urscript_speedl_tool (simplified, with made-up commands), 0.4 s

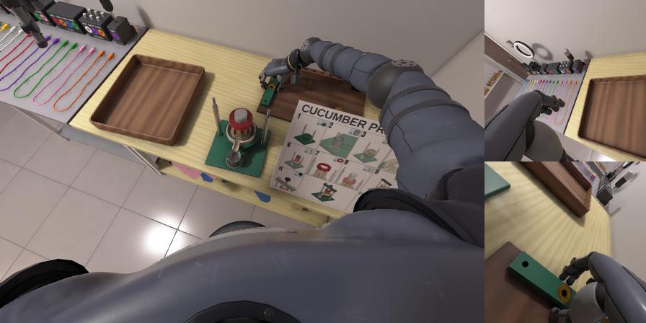R 122 628 614, 3 99 10, -94 0 35, 44, tips 15 17 125, 24 76 126, 7 76 125, -10 40 67, -22 39 60. L -368 224 375, 0 100 1, 46 0 -89, 96, tips 15 12 123, 21 -106 124, 4 -106 125, -13 -107 122, -28 -104 102. Base. Head -12 66. Camera 654, 0 91 41, 100 0 0

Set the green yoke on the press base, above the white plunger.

right: speedl(in_tool([0.000, 0.000, 0.000, 0.00, 0.00, 0.00]), a=5)
right: rq_move(171)
right: set_thumb([0.000, 0.015, 0.000])
right: set_index([0.000, -0.017, 0.001])
right: set_middle([0.000, -0.015, 0.001])
right: set_ring([0.000, 0.000, 0.000])
right: set_little([0.000, 0.000, 0.000])
left: speedl(in_tool([0.000, 0.000, 0.000, 0.00, 0.00, 0.00]), a=5)
left: rq_move(0)
left: set_thumb([0.000, 0.000, 0.000])
left: set_index([0.000, 0.000, 0.000])
left: set_middle([0.000, 0.000, 0.000])
left: set_ring([0.000, 0.000, 0.000])
left: set_little([0.000, 0.000, 0.000])
set_base([0.000, 0.000, 0.000])
set_head([0.00, 0.00])
